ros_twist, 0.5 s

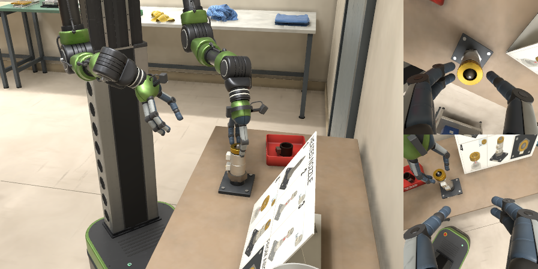R 549 -102 245, 51 34 -79, 55 -84 -1, 74, tips 0 -46 145, 12 45 147, -12 45 147. L 621 88 145, -3 0 -100, 93 -36 -3, 57, tips 0 38 146, 12 -36 147, -12 -36 147. Base. Camera 1539 -621 765, -76 47 -45, 54 84 -1

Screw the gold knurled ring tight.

right_twist: {linear: {x: 0.000, y: 0.000, z: 0.000}, angular: {x: 0.00, y: 0.00, z: 0.00}}
right_gripper: {position: 0.074}
right_thumb: {thumb_x: 0.000, thumb_y: 0.000, thumb_z: 0.000}
right_index: {index_x: 0.000, index_y: 0.000, index_z: 0.000}
right_middle: {middle_x: 0.000, middle_y: 0.000, middle_z: 0.000}
left_twist: {linear: {x: -0.002, y: -0.002, z: -0.001}, angular: {x: 0.01, y: 0.00, z: -0.42}}
left_gripper: {position: 0.025}
left_thumb: {thumb_x: 0.000, thumb_y: -0.038, thumb_z: -0.007}
left_index: {index_x: 0.000, index_y: 0.034, index_z: -0.006}
left_middle: {middle_x: 0.000, middle_y: 0.032, middle_z: -0.004}
cmd_vel: {linear: {x: 0.000, y: 0.000}, angular: {z: 0.000}}
